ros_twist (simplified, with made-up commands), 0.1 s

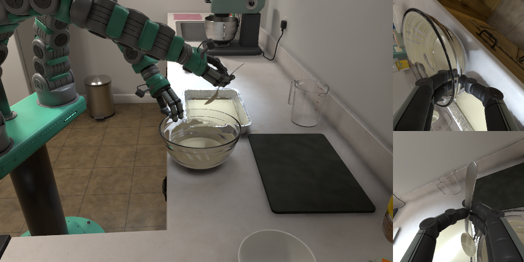R 855 -12 239, 73 48 -49, 30 -87 -40, 0, tips 0 8 133, 12 15 148, -12 15 148. L 702 -60 96, 60 -29 -75, -59 47 -66, 0, tips 0 8 144, 12 -9 146, -12 -9 147. Camera 995 -954 597, -21 84 -51, 97 25 2

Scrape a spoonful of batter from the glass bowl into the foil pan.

right_twist: {linear: {x: 0.005, y: -0.231, z: -0.038}, angular: {x: 0.07, y: 0.19, z: -0.84}}
right_gripper: {position: 0.000}
right_thumb: {thumb_x: 0.000, thumb_y: 0.000, thumb_z: 0.000}
right_index: {index_x: 0.000, index_y: 0.000, index_z: 0.000}
right_middle: {middle_x: 0.000, middle_y: 0.000, middle_z: 0.000}
left_twist: {linear: {x: 0.000, y: -0.001, z: 0.000}, angular: {x: 0.00, y: 0.00, z: 0.00}}
left_gripper: {position: 0.000}
left_thumb: {thumb_x: 0.000, thumb_y: 0.000, thumb_z: 0.000}
left_index: {index_x: 0.000, index_y: 0.000, index_z: 0.000}
left_middle: {middle_x: 0.000, middle_y: 0.000, middle_z: 0.000}
